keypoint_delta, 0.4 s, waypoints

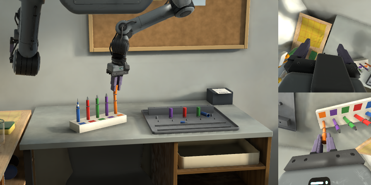R -114 412 1860, -13 98 15, -78 -1 -62, 17. L -547 253 1868, -24 90 37, 94 12 30, 94. Base. Camera 579, 0 23 97, 100 0 0

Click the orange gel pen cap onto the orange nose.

R502503498487501490513501511 L500500500500500500500500500 B500500500
